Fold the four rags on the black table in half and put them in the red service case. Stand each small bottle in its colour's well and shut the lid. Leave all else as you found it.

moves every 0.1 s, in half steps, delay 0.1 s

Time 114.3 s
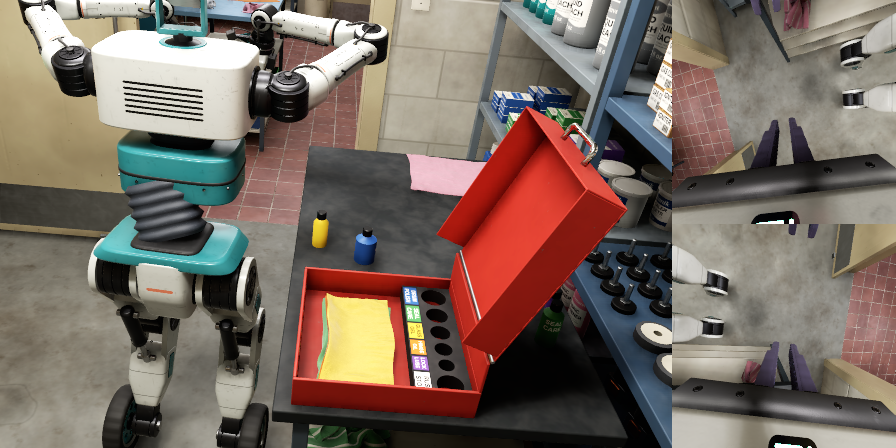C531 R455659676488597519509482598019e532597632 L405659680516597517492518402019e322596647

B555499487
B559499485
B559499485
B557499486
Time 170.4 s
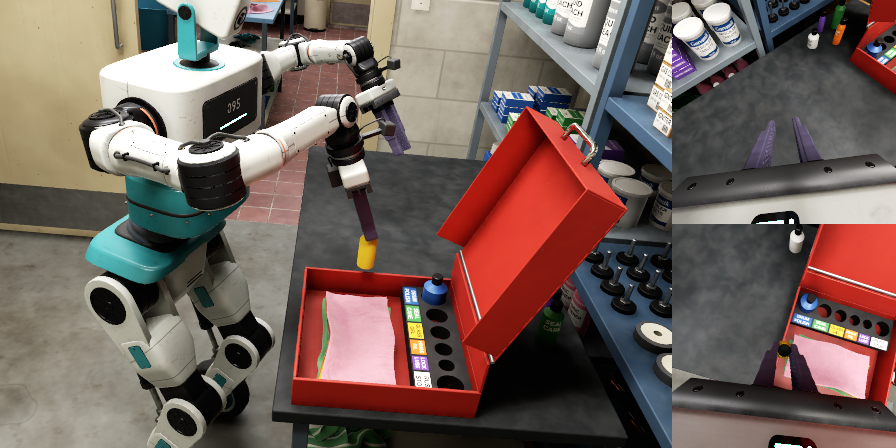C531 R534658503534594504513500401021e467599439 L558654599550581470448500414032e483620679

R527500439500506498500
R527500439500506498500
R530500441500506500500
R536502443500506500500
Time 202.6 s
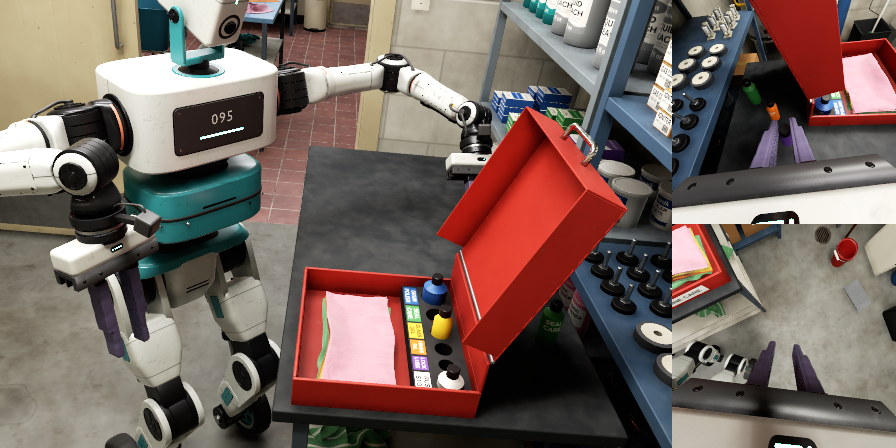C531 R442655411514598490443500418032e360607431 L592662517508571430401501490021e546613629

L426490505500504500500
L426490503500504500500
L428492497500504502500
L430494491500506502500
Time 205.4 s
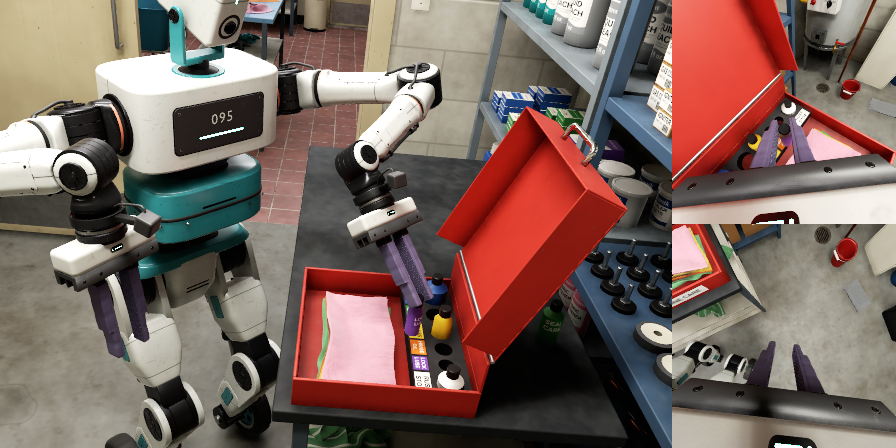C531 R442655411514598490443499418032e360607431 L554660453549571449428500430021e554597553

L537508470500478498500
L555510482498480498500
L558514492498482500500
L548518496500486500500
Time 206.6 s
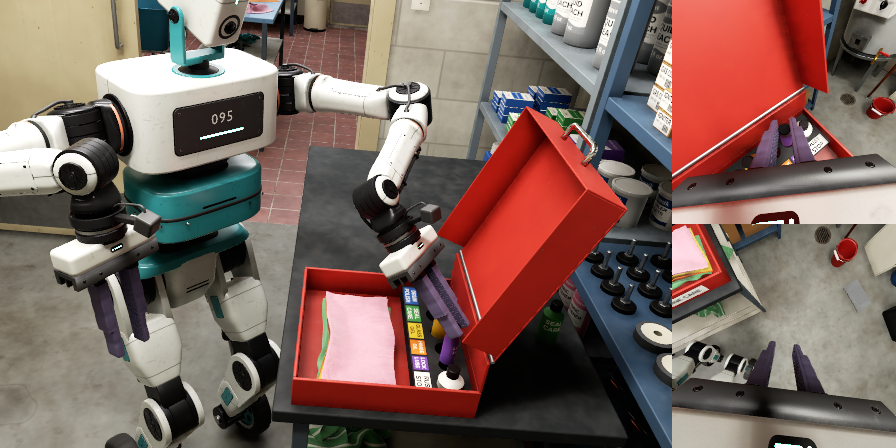C531 R442655411514598490443500418032e360607431 L570667445560571463448500415021e548604541

L502518500
L502516500
L502510498
hold
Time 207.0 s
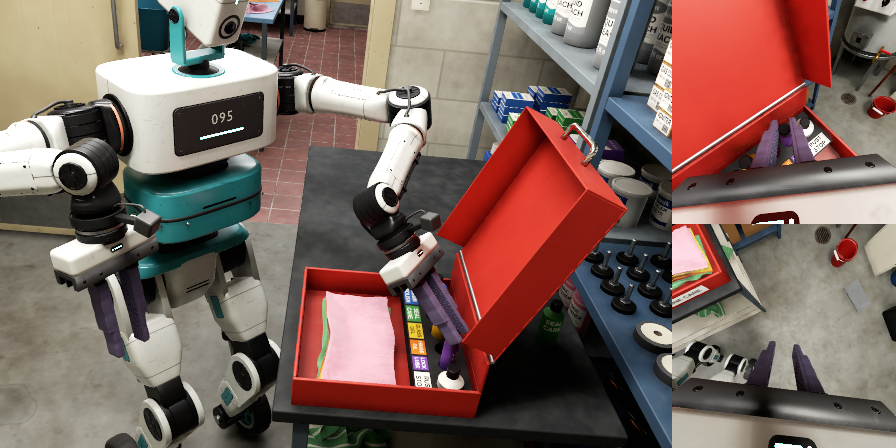C531 R442655411514598490443500418032e360607431 L570671445560571463448500415021e548605541

hold
hold
L500504500
L500508500
L500514500
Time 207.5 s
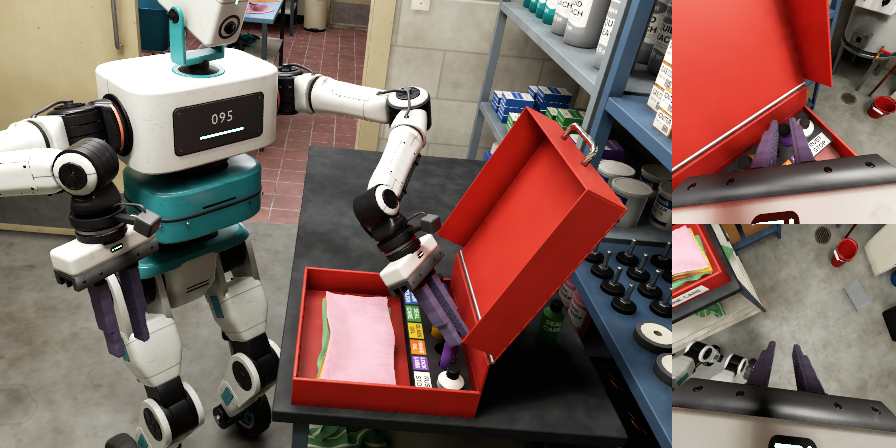C531 R442655411514598490443500418032e360607431 L570671445560571463448500415021e548606540

L500516500
L500518500
L500518500
L500516500
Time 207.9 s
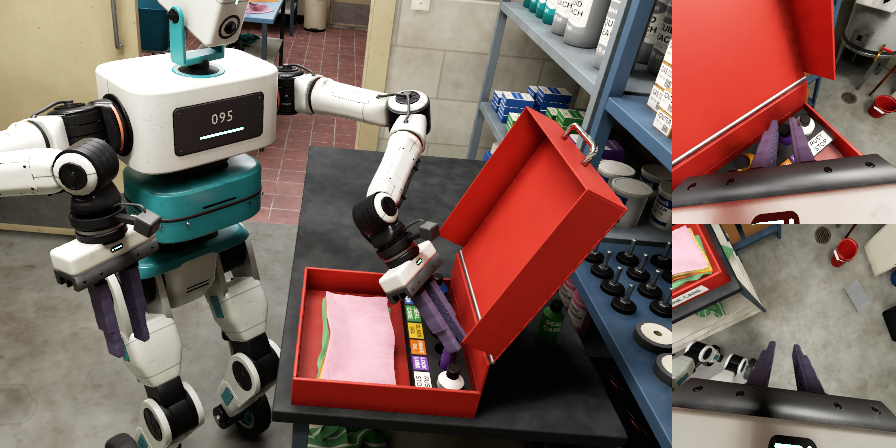C531 R442655411514598490443500418032e360607431 L570675445560571463448500415021e548608540

L500510500
L500504502
hold
hold
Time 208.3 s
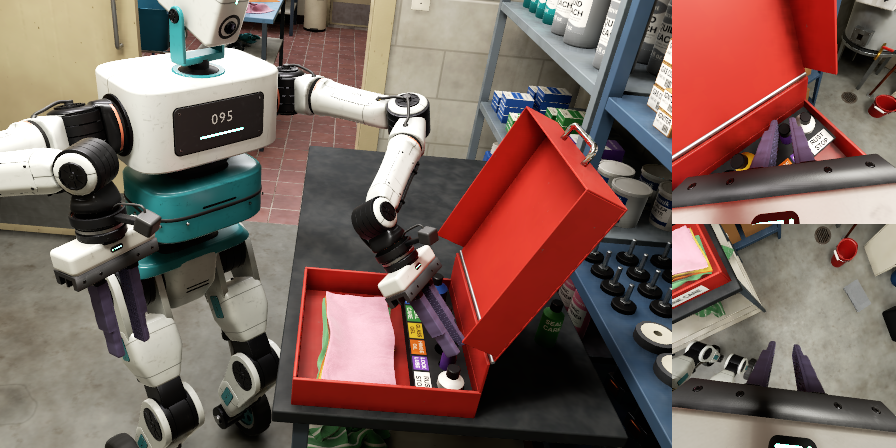C531 R442655411514598490443500418032e360607431 L570677445560571463448500415021e548609540

L500502500
hold
hold
L500502500500500500510
L500502500500500500509
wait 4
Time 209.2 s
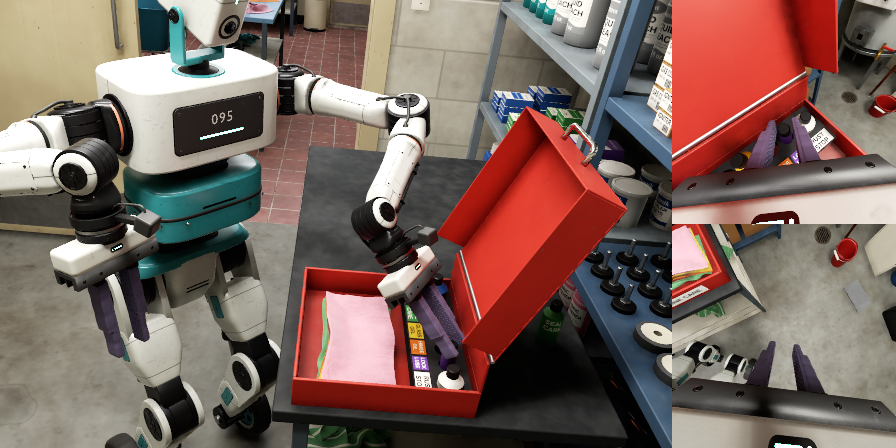C531 R442655411514598490443500418032e360607431 L570677445560571463448500415030e548609540

hold
hold
L492488504
L484476509e500478502
L475464515
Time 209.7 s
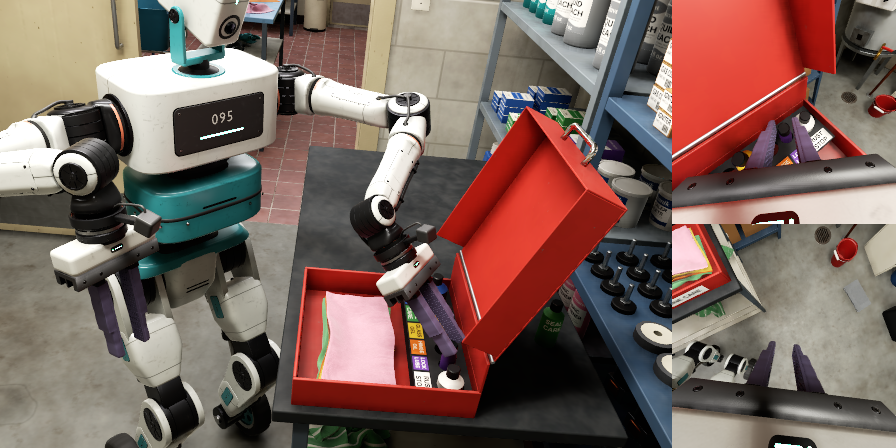C531 R442655411514598490443500418032e360607431 L569675446560571463448500415030e548609540

L469456521
L467458529500506500500
L469466535498514498500
L476480541498520498500
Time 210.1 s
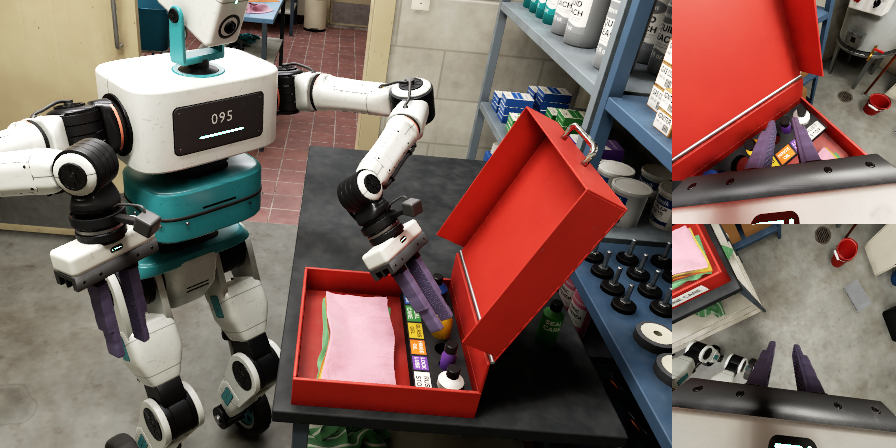C531 R442655411514598490443500418032e360606431 L562666451559570461445500417030e550602544

L480492545498526498500
L480498547498530498500
L480498547498530498500e525496579
L480500547498530498500e519496579
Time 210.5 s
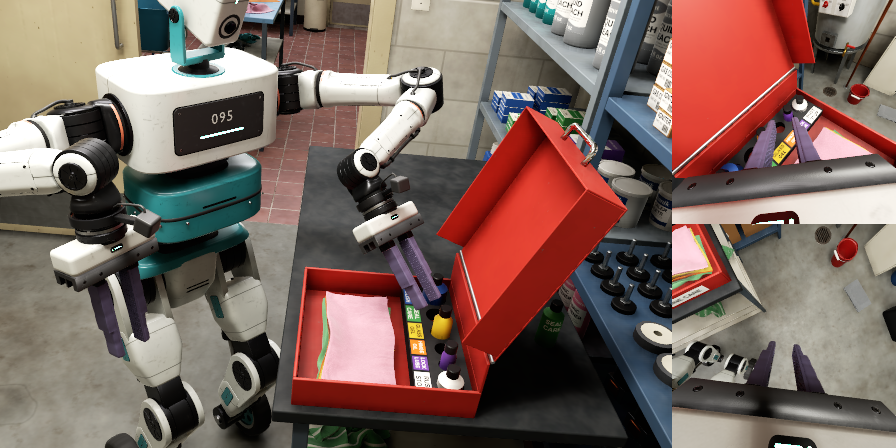C531 R442655411514598490443500418032e360607431 L557664461551568448429499430030e556600559

L480498547498530498500
L480498547498530498500
L482498547498528498500
L488498548496528498500
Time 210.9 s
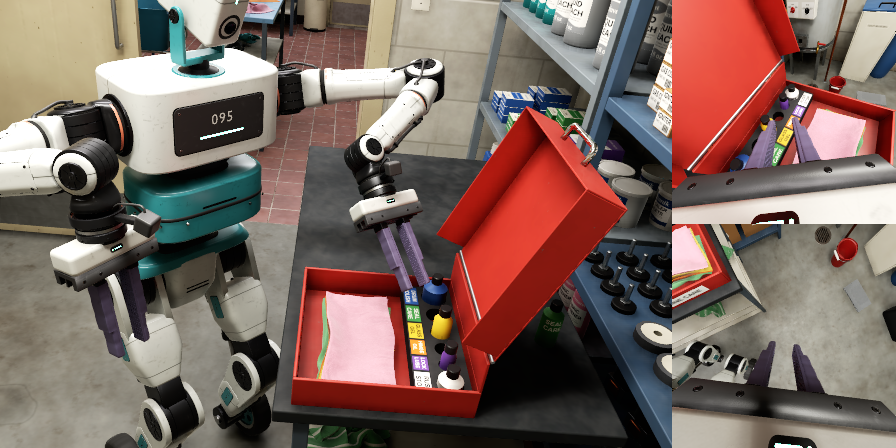C531 R442655411514598490443500418032e360607431 L553664472539566436415500448030e560601577

L492500548496530498500
L498500548496530498500
L502502548494528498500e480512599
L504502550494528500500
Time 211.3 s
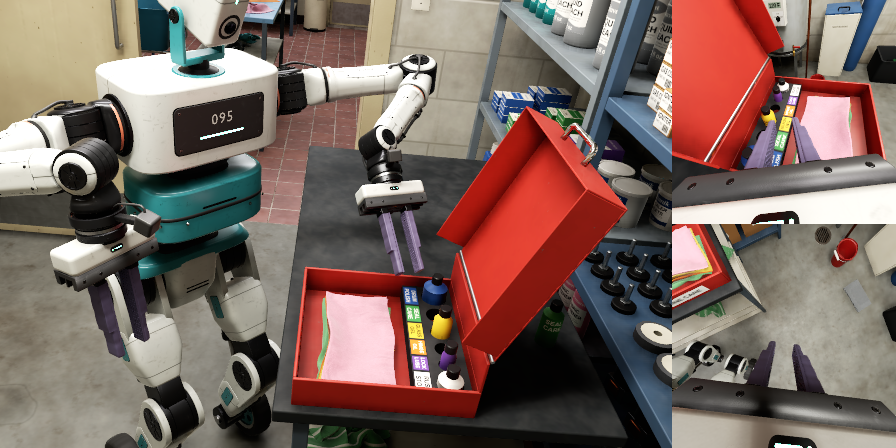C531 R442655411514598490443500418032e360607431 L551664483525563426405500469030e559604599

L502502552496528500500
L505500562496524498500
L507500574498520498500
L509502582500518500500
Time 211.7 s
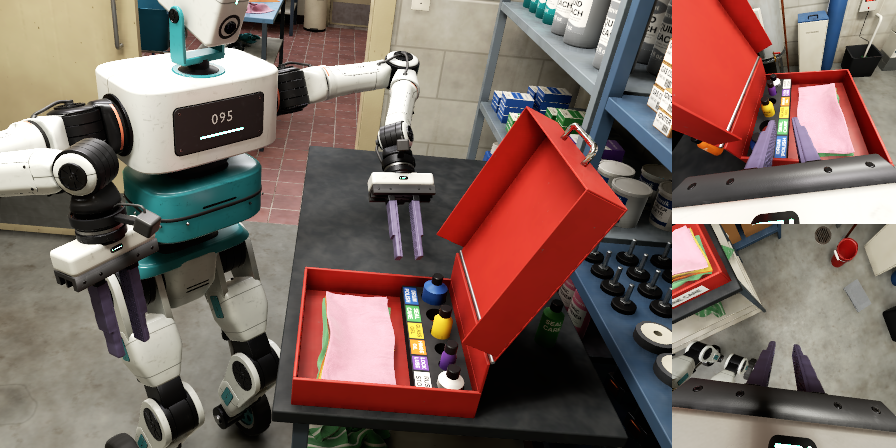C531 R442655411514598490443500418032e360607431 L552664496510560421401500487030e551609621

L513504581502516500500
L529502569502512500500
L548500558502510500500
L564502547
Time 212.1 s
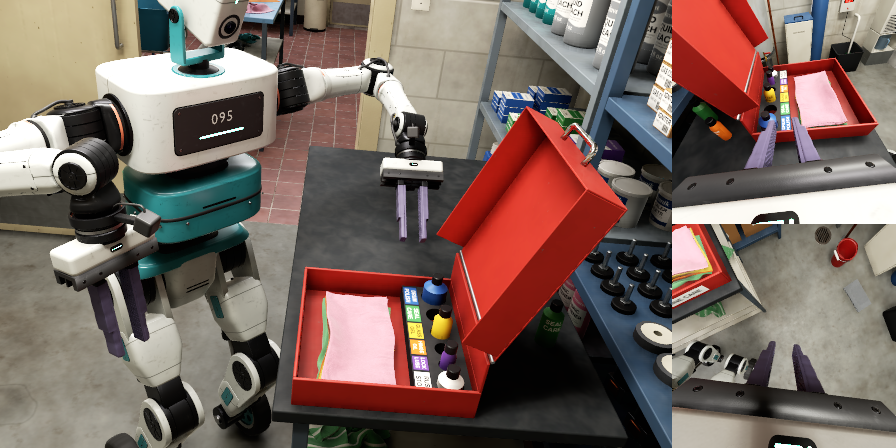C531 R442655411514598490443500418032e360607431 L557664512502560420400500497030e538619638

L574500539
L579498527500500498500
L581496517
L584496503
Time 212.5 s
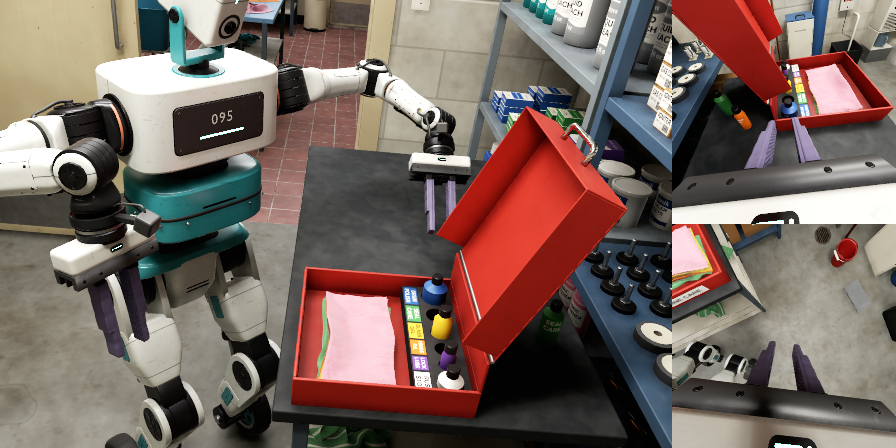C531 R442655411514598490443500418032e360607431 L574664520501560420400500499030e536621640

L586496494
L585496489
L581498485
L565506467
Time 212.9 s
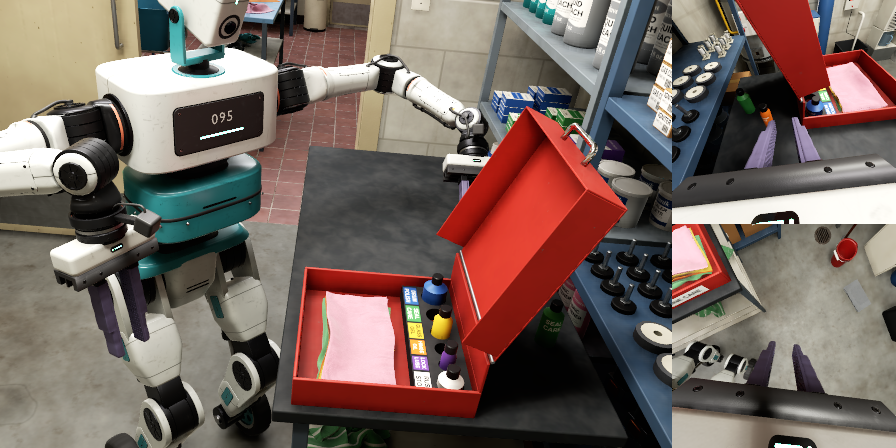C531 R442655411514598490443499418032e360607431 L593662519501560420400500499030e544615632

L548516446
L533520439
L522520443
L516516455
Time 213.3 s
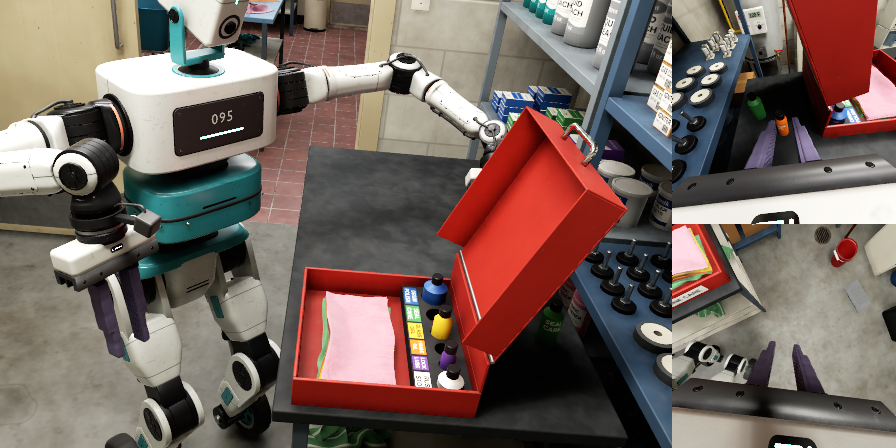C531 R442655411514598490443499418032e360607431 L602666507501560420400500499030e553609618

L511510468
L505506486
L500502496
hold
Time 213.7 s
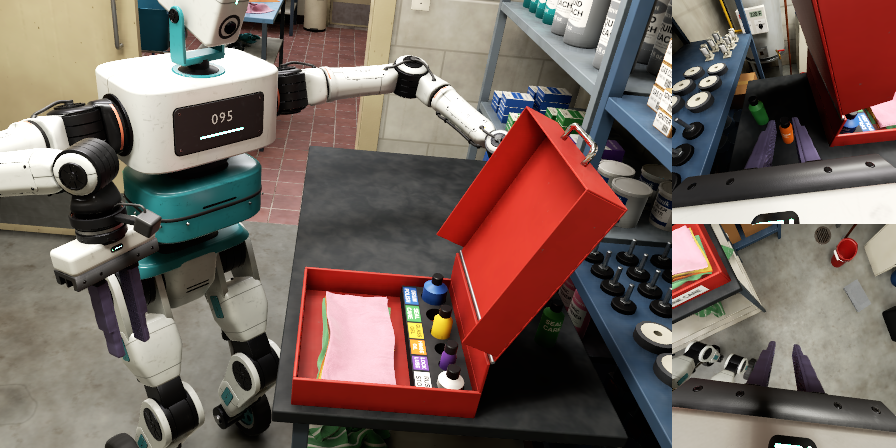C531 R442655411514598490443500418032e360607431 L604668502501560420400500499030e556609611

hold
L500502496500500500506
L500506492
L501512486
L501514482
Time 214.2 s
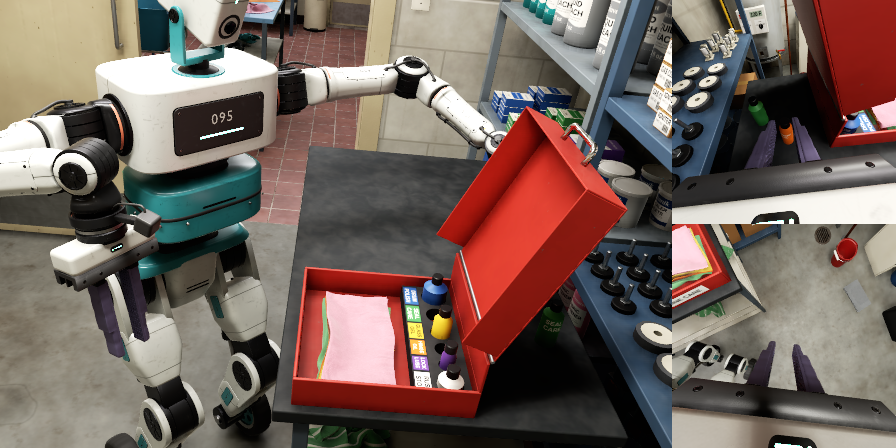C531 R442655411514598490443500418032e360607431 L604668501501560420400500499030e556609610

L501514480
L501516480
L501516480
L501514482
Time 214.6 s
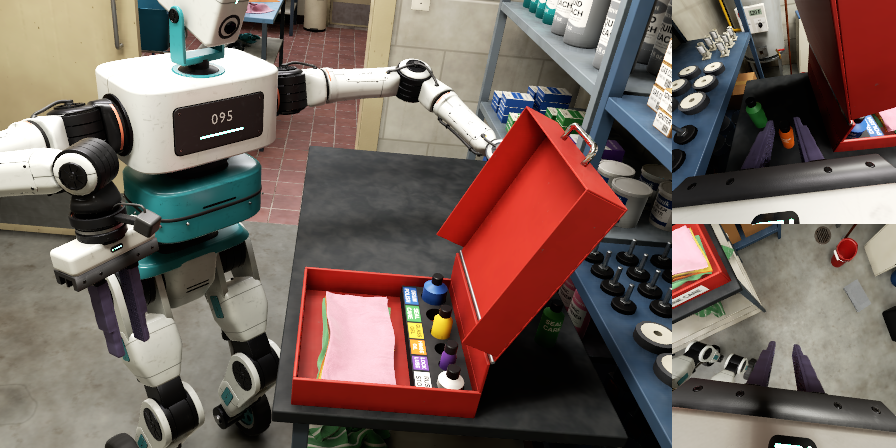C531 R442655411514598490443500418032e360607431 L604672496501560420400500499036e558610606

L501512486
L500508490
L500504494
hold
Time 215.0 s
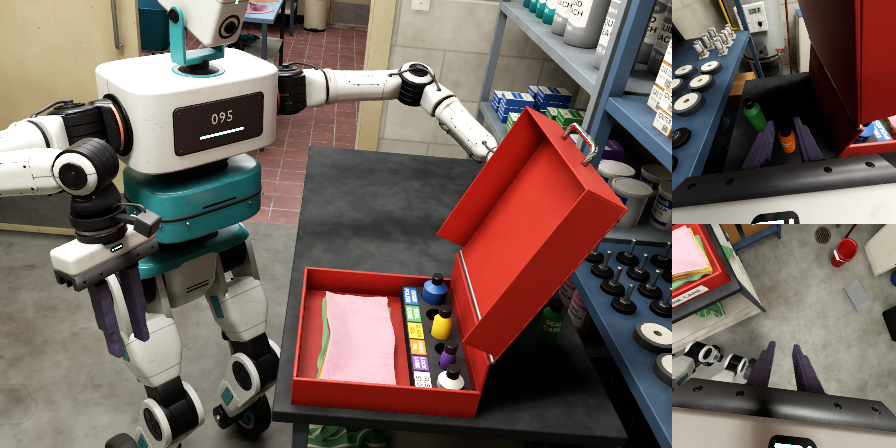C531 R442655411514598490443500418032e360607431 L605675493501560420400500499036e559611603

hold
hold
L500500500500500500494
hold
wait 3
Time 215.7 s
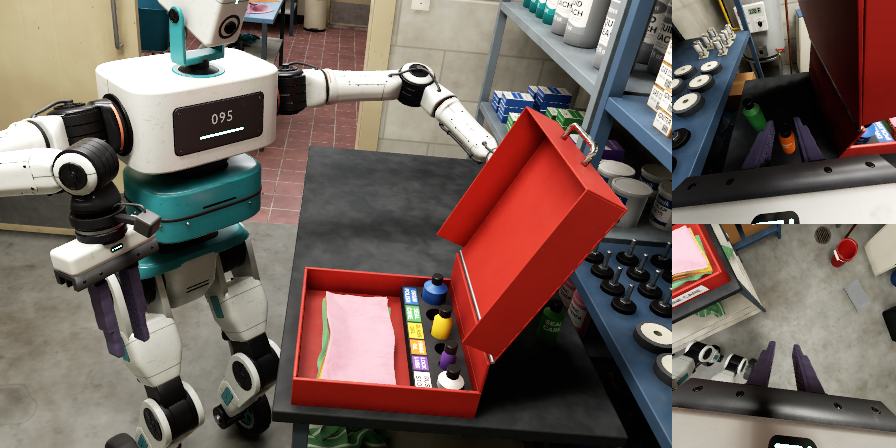C531 R442655411514598490443500418032e360607431 L605675493501560420400500499031e559611602

L500500500500500500494
hold
L500500500500500500494
hold
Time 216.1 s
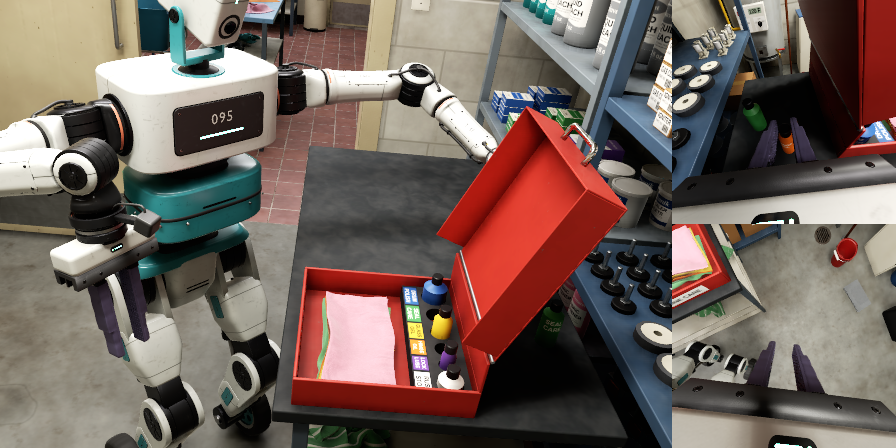C531 R442655411514598490443500418032e360607431 L605675493501560420400500499021e559611602

L500500500500500500494
hold
L500500500500500500494
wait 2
L500488500
L500478504
L499470516
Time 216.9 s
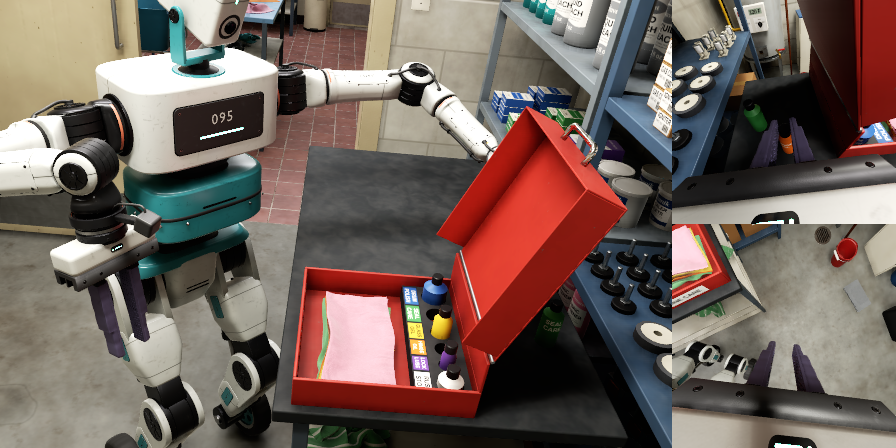C531 R442655411514598490443500418032e360607431 L605673493501560420400501499021e559611603

L499470530
L502474550
L501478566
L501480572
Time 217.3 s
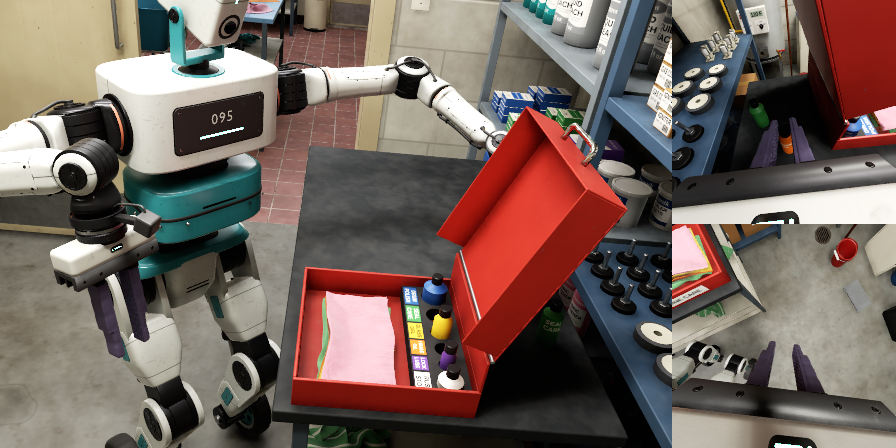C531 R442655411514598490443500418032e360607431 L605667502502560420400501498021e557609609

L497482570
L480484553
L461484534500498502500
L443482520
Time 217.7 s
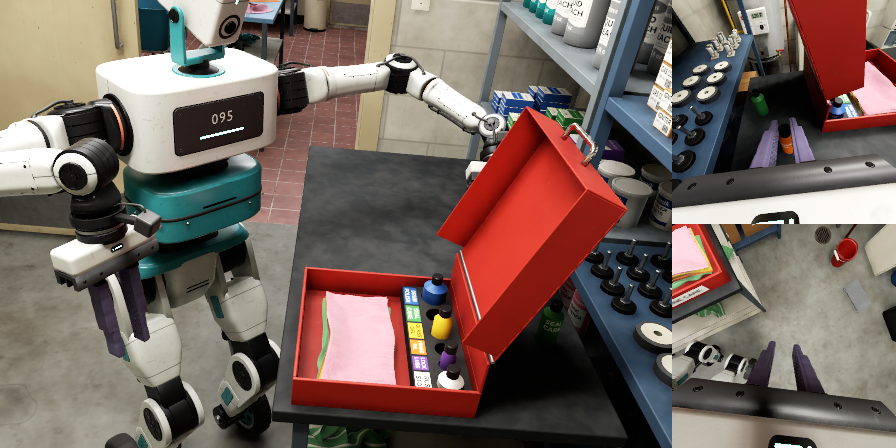C531 R442655411514598490443500418032e360607431 L602663515502560420400500498021e551611622

L432482509500498500500
L428484505500498500500
L426484505
L426484505500498502500
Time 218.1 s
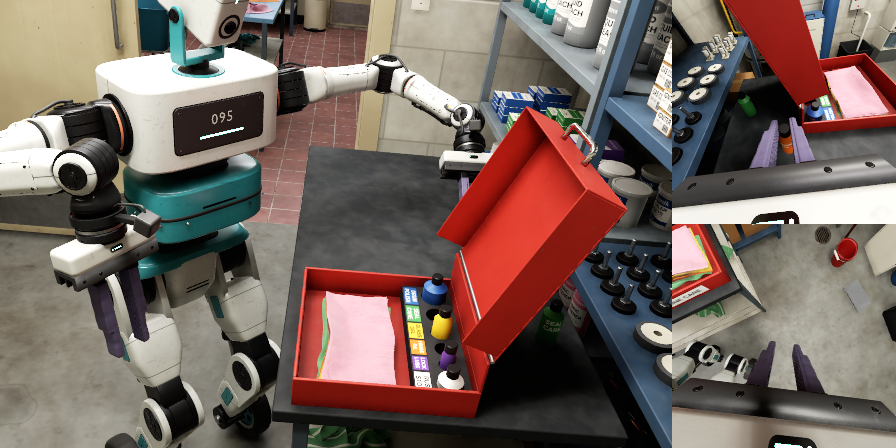C531 R442655411514598490443500418032e360607431 L587659517504560420400500496021e543615632

L428484505
L428486503500498500500e471524525
L426490497e477522519
L429492483500502500500
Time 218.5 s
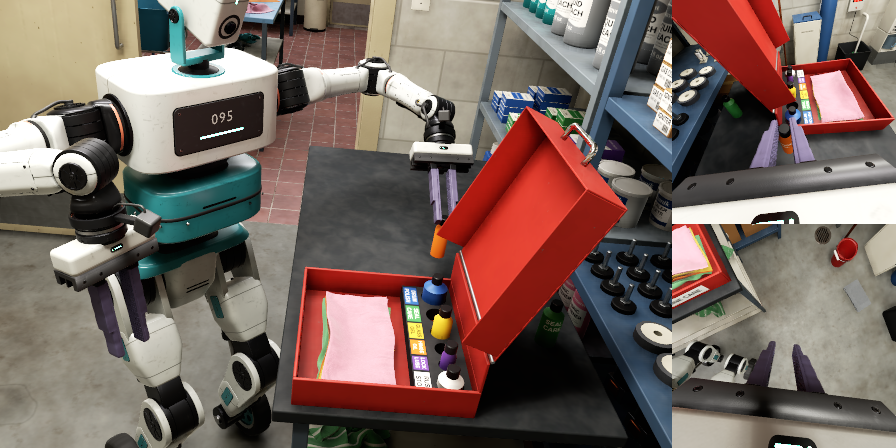C531 R442655411514598490443500418032e360607431 L571656518506560420400501493021e536620639

L433498469500506502500
L436498461500506502500
L442500458500504500500
L460500446500498500500
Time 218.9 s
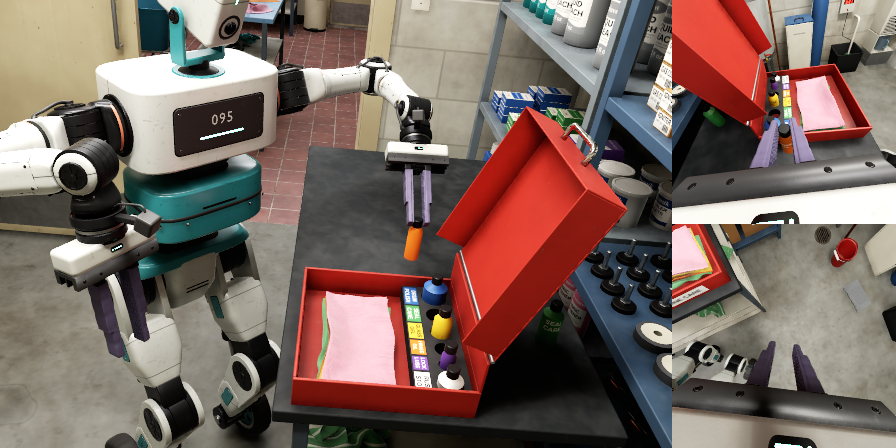C531 R442655411514598490443500418032e360607431 L556655511503561420400500496021e537619639

L481500433500492500500
L491500428500490500500
L495500426498488502500e549456424
L497500430498484502500e543456420
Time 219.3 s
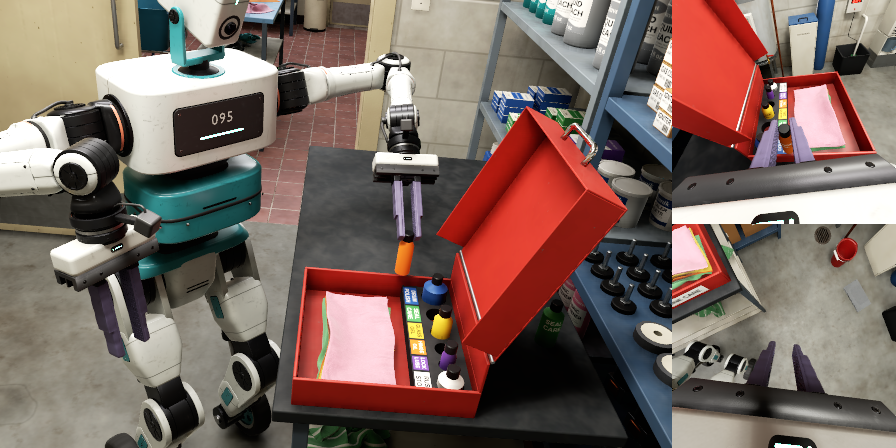C531 R442655411514598489443499418032e360607431 L551655496507561421400500491021e547612627

L499500436500482500500e537468417
L498500442500478500500
L500500450500474500500
L500500454498472500500
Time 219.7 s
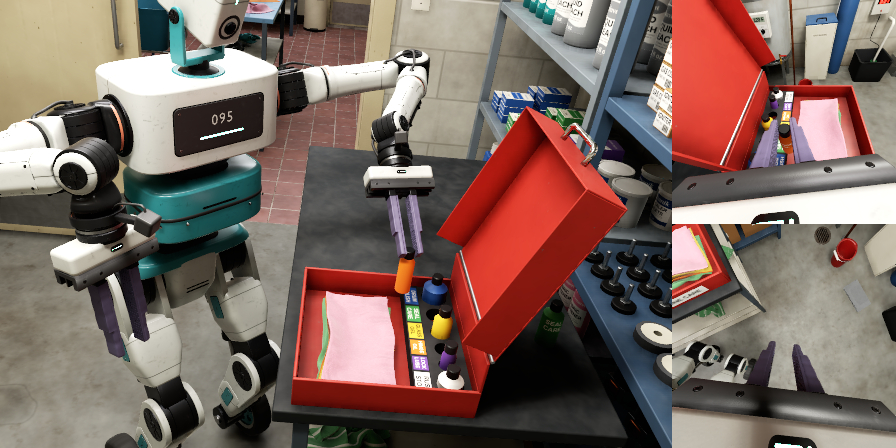C531 R442655411514598489443499418032e360607431 L551656482519561423403500477021e556604609

L500500454498472500500
L502500456498474500500
L502500456500474500500
L506502458500474500500e500486412
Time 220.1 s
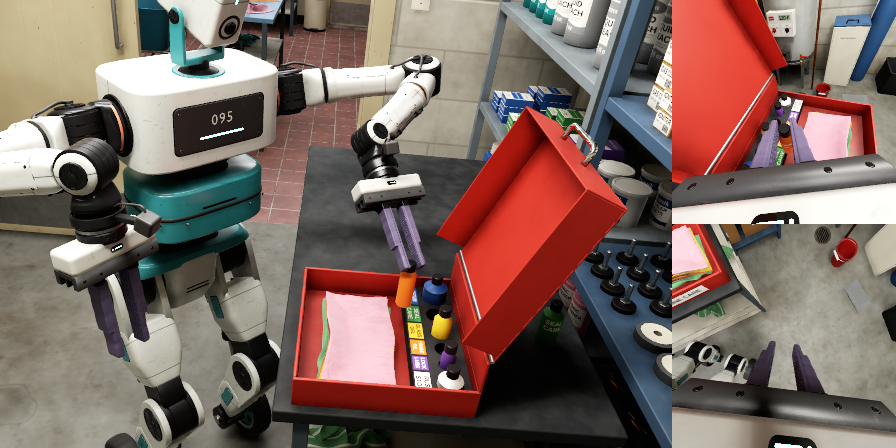C531 R442655411514598489443499418032e360607431 L551656472534560428410500457021e560602590

L510502460500474500500
L512502460500474500500
L510504460500474500500
L512504462500474500500
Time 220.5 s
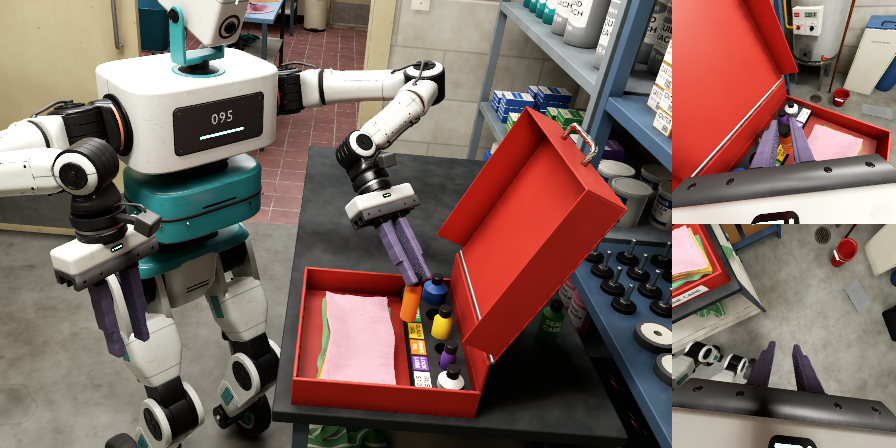C531 R442655411514598489443499418032e360607431 L553656463548560437420500440021e559600571

L519504467500474500500
L539508476500476500500
L557512484498478500500e491504474
L558514492498482500500
